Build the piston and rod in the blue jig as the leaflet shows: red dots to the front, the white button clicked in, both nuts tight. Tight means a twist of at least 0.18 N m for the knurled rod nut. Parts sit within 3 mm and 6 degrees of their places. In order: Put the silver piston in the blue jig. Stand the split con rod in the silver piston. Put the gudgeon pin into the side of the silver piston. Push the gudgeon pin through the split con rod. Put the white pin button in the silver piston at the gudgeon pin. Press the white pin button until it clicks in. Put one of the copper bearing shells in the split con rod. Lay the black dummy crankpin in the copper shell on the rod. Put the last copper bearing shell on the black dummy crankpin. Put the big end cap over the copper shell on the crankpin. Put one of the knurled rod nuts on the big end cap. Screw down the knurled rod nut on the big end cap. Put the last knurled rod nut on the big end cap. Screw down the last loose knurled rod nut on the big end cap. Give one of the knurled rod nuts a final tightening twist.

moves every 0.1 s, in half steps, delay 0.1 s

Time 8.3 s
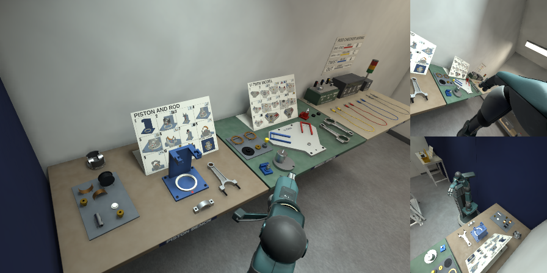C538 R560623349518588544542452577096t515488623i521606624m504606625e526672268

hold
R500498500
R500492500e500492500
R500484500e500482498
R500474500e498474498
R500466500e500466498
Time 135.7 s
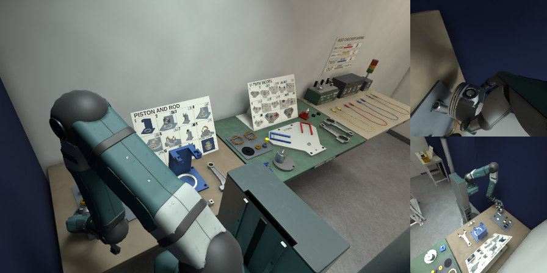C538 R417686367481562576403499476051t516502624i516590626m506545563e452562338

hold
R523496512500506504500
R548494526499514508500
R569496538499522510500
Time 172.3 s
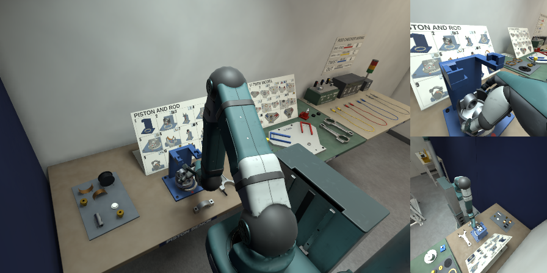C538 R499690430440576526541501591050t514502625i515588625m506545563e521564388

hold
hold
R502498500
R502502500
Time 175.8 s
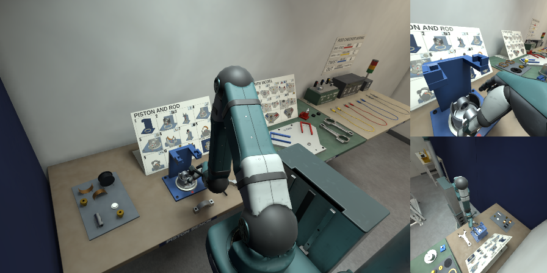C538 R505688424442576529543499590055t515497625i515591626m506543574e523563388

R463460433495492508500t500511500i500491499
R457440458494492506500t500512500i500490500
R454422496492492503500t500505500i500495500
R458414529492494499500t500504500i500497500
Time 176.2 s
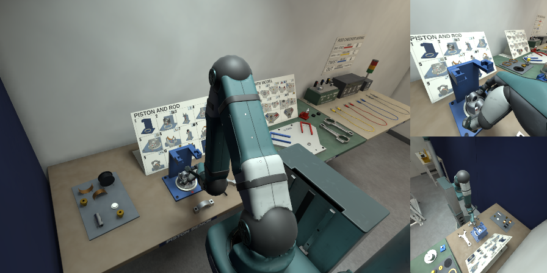C538 R497676416438575522539505592038t515510624i515582625m506543574e520550377

R466416547494496498500t500503500
R477418560496498496500t500501500i500498500
R487422567498500496500t501506500i501492500m500500499
R506434571502504496500t500501500i500498500m500501500
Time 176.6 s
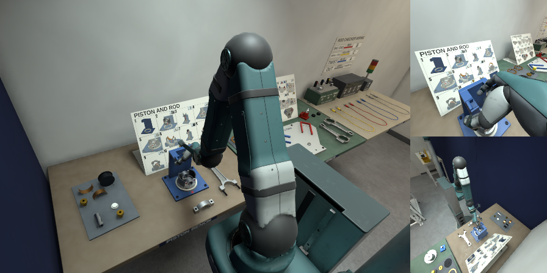C538 R491659428439577519537507593034t515512625i515578625m506543574e525536363

R524450574508508499500t500501500i500502500m500500501
R527484566512508501500m500500501
R516520551516504501500
R508530531512502501500
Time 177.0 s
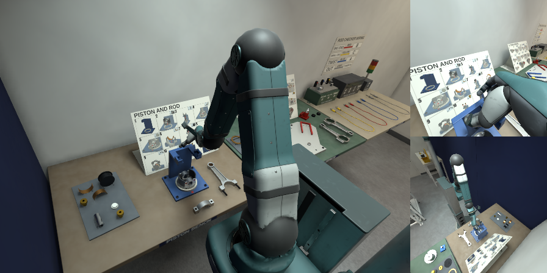C538 R495655441440575527541500591033t515514625i515580625m506544575e528537366

hold
hold
hold
hold
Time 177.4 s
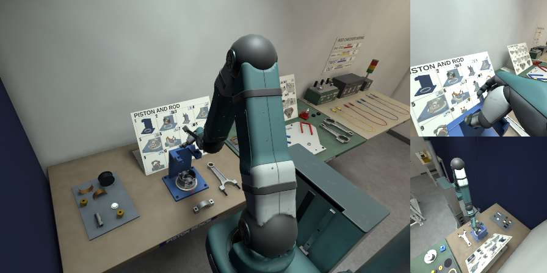C538 R496657443440574529541498591033t515514625i515580625m506544575e527539368

B494500500
B482500500
B467500500
B454500500
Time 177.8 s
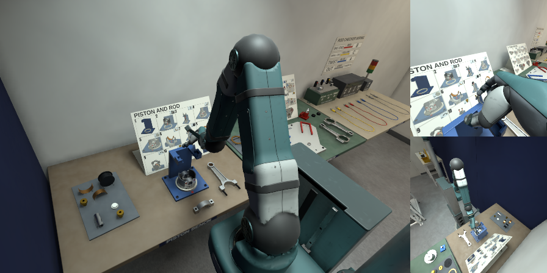C538 R501657446440574529542497591033t515514625i515580625m506544575e533539372

B445500501
B441500501
B441500501
B447500500
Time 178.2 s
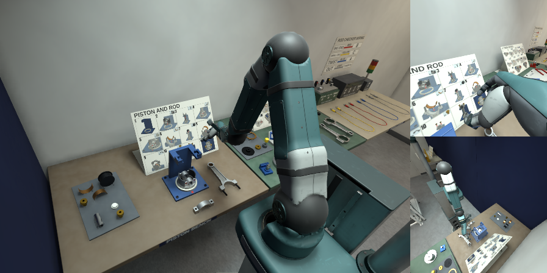C538 R522657459440574529541498591033t515514625i515580625m506544575e554539385

B456500500
B469500500
B484500500
hold
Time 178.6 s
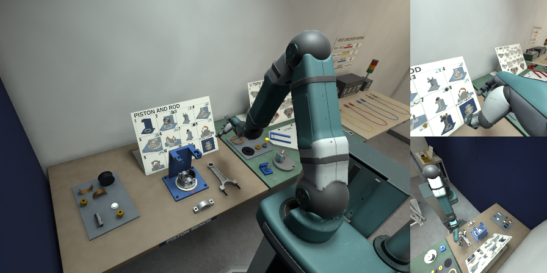C538 R534657467440574529541498591033t515514625i515580625m506544575e565539392

hold
hold
hold
hold
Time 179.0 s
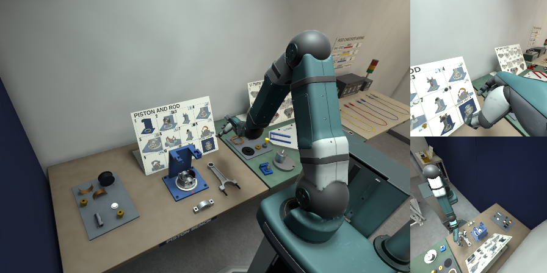C538 R534657466440574529541498591033t515514625i515580625m506544575e565539392

hold
R500530494502502502500
R503562488502502506500
R503588482503504508500
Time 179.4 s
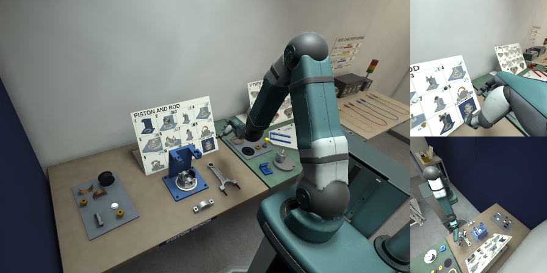C538 R534663465439573530542498591033t515514625i515580625m506544575e564544397

R504600480505504508500
R504608476505504510500
R504608476505504510500
R504602478503504510500
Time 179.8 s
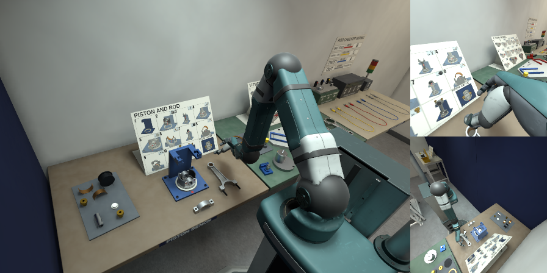C538 R535685461435568535545498589033t515514625i515580625m506544575e559564412

R503596482503504508500
R503578490
R502560496
R502532498
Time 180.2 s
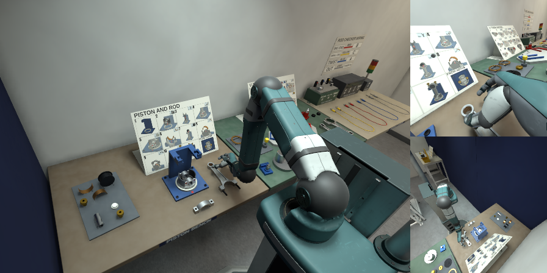C538 R535702459433565537547498588033t515514625i515580625m506544575e557583419

hold
R502500500
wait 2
R500500500
R494506504
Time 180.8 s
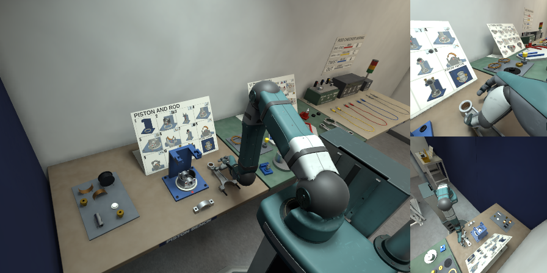C538 R535703459433565537547498588033t515514625i515580625m506544575e557584419

R483514509500498502500
R477520512
R479520514498498502500
R483516511498498502500
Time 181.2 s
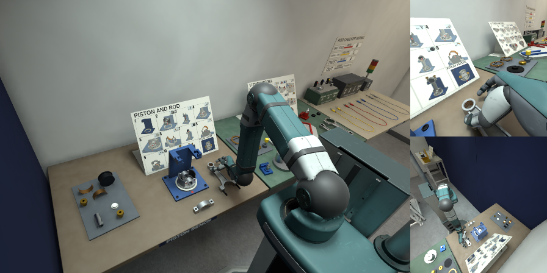C538 R531706461432564536546499589033t515514625i515580625m506544575e554588420

R485512507
R490508505
hold
hold
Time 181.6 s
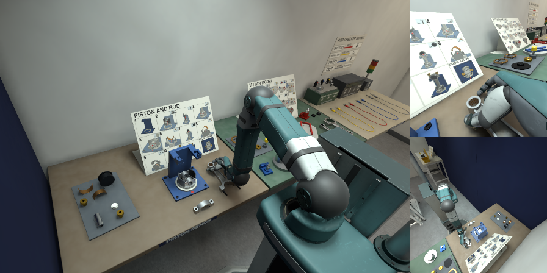C538 R529709462431564535545500589033t515514625i515580625m506544575e553589420

hold
Rt500506500i500495500
hold
Ri500495500
Rt500504500i500495500
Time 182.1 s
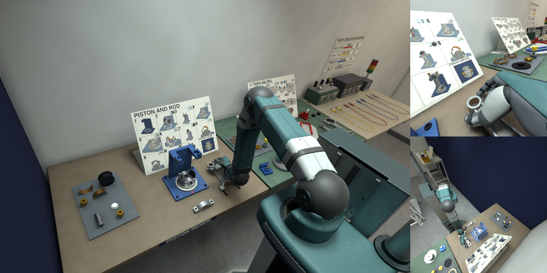C538 R529709462431564535545500589027t515518625i515576625m506544575e553589420

Rt500504500i500495500
Rt500504500i500495500
Rt500505500i500495500
Rt500505500i500495500
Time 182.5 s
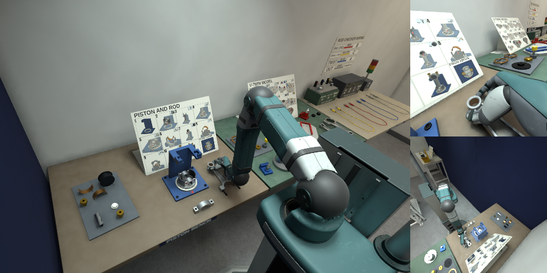C538 R529709462431564535545500589020t515522625i515570625m506544575e553589420

Rt500501500i500499500
Rt501507498i501493498m500500499
Rt501514496i502486496m500500497
Rt501519495i502482495
Rm500500497
Rt501518495i502482495m500500497
Rt501513497i502488497m500500497
Rt501508498i501492498m500500497
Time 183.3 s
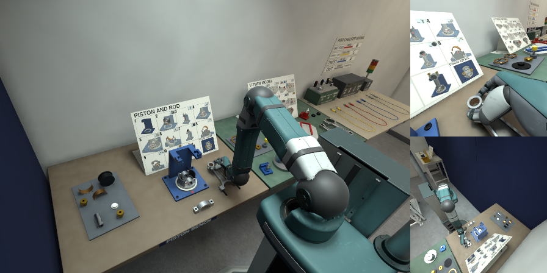C538 R529709462431564535545500589016t515525624i515568625m506544570e553589420

Rm500500497
Rm500500497
Rm500500497
R498500498498498496500
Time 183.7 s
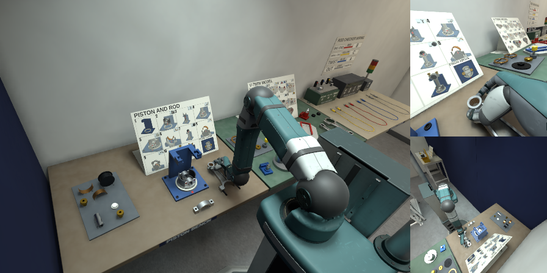C538 R529709462431564535545500589017t515524624i515568625m507544566e553589420

R496498498493492485500t501508499m500501498
R494496496490486475500
R493496493488482471500
R493496491488480471500
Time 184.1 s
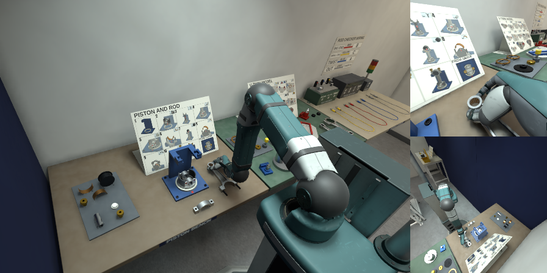C538 R528709461437573527538499592018t516524624i515568625m507545564e553583418

R493496491488480471500
R493496491490478473500
R491496489492476473500
R491498487494474473500t498508498m500500499
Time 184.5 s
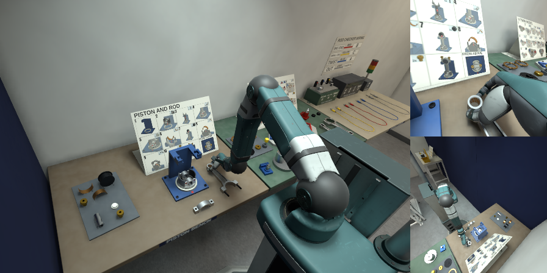C538 R527708459451586512523500597018t517524624i515568625m507545564e553576416

R493498485496474476500
R493498485498474476500t498510498i501490498
R493498483498472476500t498512497i502488497
R493498481500472476500t498514497i502486497
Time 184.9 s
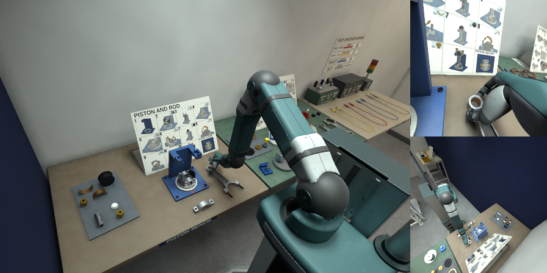C538 R527708456466594502504500600017t517525624i515568625m507545563e551573414

R494498479500472478500t498515496i503484496
R496498480502472478500t499517495i503483495
R496498478504470478500t499518495i503482495
R498498478504470480500
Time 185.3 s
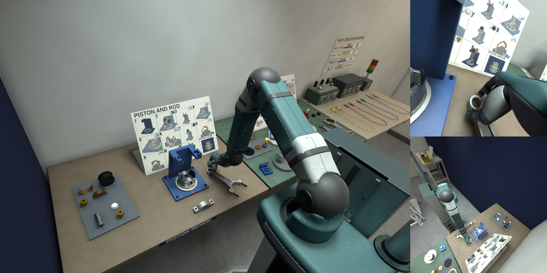C538 R527708452482598497483500599016t517525624i515567625m507545563e550570412

R500500476504470480500t498517495
R502500476506470480500
R502500474508470481500
R504500474508470481500
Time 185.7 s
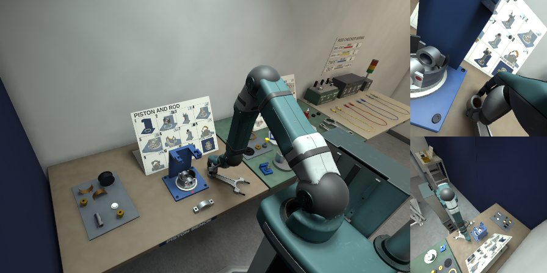C538 R528708447497600499462500593016t517525624i515567625m507545563e549569410

R504500474510470481500
R506500474509470483500
R508500477509474485500
R505500482507480489500
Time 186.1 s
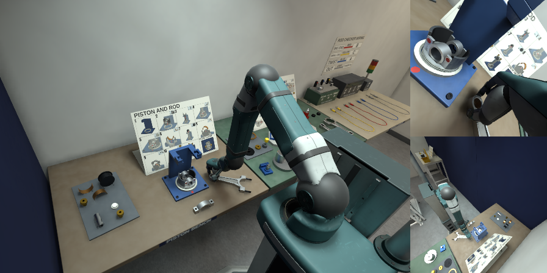C538 R530708442510599507443500582016t516525624i516568625m507545563e548568409

R503500490
hold
hold
hold
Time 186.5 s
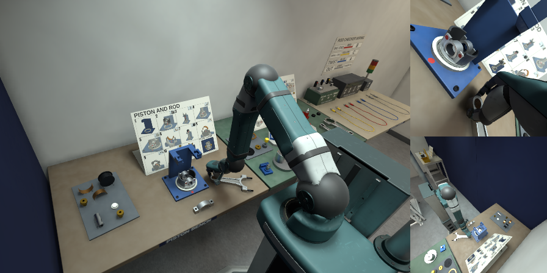C538 R531708440513599510438500579017t516524624i515568626m507545563e547568409

Rt499509498i501491498
Rt501500500i500499500
Rt500498500i500502500
Rt500496500i500504500
Rt499490500i500511500m500499503
Rt499489500i500511500m500499506
Rt499493500i500507500m500500506
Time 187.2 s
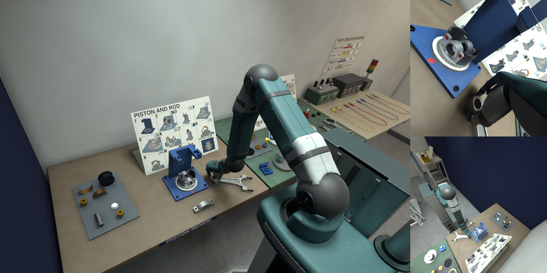C538 R531708440513599510438500579031t516516624i515578626m507544566e547568409

Rm500500506
Rm500500506
hold
hold
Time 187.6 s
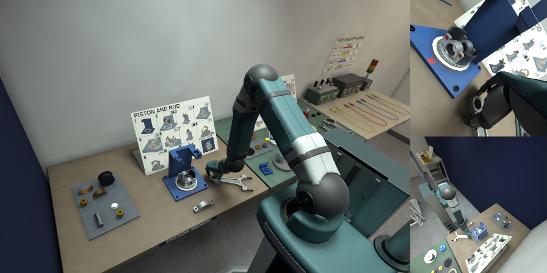C538 R531708440513599510438500579035t515513624i515580626m507544574e547568409

hold
R500488500
R500476500
R500466500
R500464500
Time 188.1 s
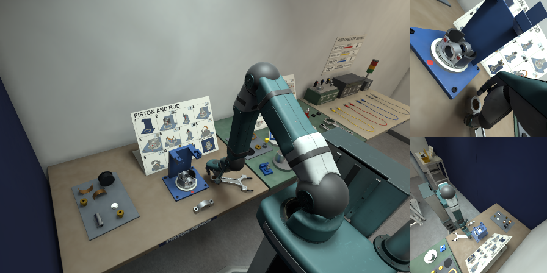C538 R531705440513599510438500579035t515513624i515580626m507544574e548564407

R500476500
hold
hold
hold
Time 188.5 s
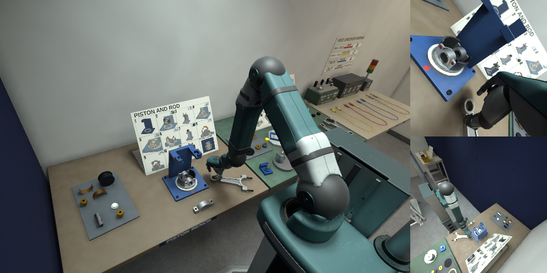C538 R531701440513599510438500579035t515513624i515580626m507544574e549561406

Ri500501500m500500501
Rt500494501i502508501m499501512
Rt500485501i505515501m498510532
Rt500480500i506521499m499538546
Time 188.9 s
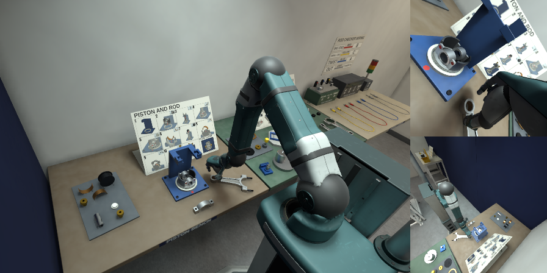C538 R531701440513599510438500579046t515506625i517589627m506545590e549561406

Rt500482498i506514499m501559536
Ri504509498m502543516
Rm501525501
Rm500511499
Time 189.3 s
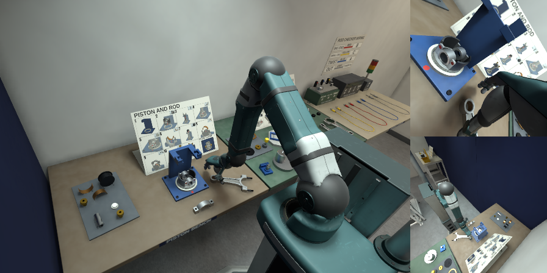C538 R531701440513599510438500579096t515488623i523605624m506599625e549561406

Rm500507500
R504496500500504502500t500511501i500486501m500488500
R512494499500512506500t500516501m500488500
R520492500497520512500t500514501i500488500m500489500
